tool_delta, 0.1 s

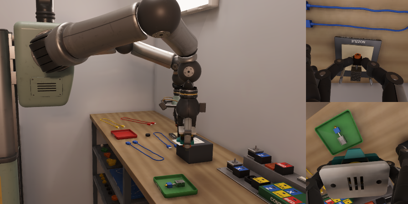R 118 287 944, 0 100 1, 8 -1 100, 72, tips 0 -48 145, 23 79 145, 0 42 147, -23 78 145. L 135 350 1450, 0 100 0, -27 0 96, 13, tips 0 17 144, 23 -89 140, 0 -14 146, -23 -87 142. Base. Camera 431, 0 16 99, 100 -2 0

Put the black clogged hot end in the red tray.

R500500499500500500485t500511499i500500500m500481497r500501500 L505502464500500497487t500490496i500505503m500515494r500497498 B500500500
